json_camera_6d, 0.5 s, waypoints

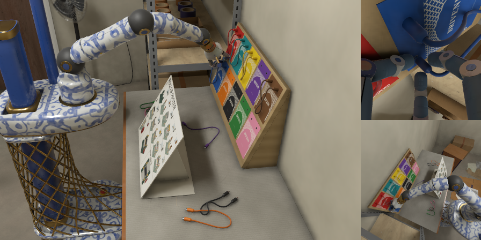R 198 -296 1796, 42 27 87, -90 -3 44, 21, tips 0 -18 144, 16 9 147, -16 9 147. Base. Camera 963, -1 -82 -57
{"arm": {"position": [0.198, -0.296, 1.796], "rotation": [-0.145, 0.963, -0.228, -0.897, -0.030, 0.442], "gripper": 0.021, "thumb": [0.000, -0.018, 0.144], "index": [0.016, 0.009, 0.147], "middle": [-0.016, 0.009, 0.147]}, "base": [0.000, 0.000, 0.000]}

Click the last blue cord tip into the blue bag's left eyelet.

{"arm": {"position": [0.192, -0.295, 1.803], "rotation": [-0.144, 0.964, -0.223, -0.524, 0.117, 0.844], "gripper": 0.029, "thumb": [0.000, -0.031, 0.149], "index": [0.017, 0.010, 0.147], "middle": [-0.015, 0.009, 0.147]}, "base": [0.000, 0.000, 0.000]}
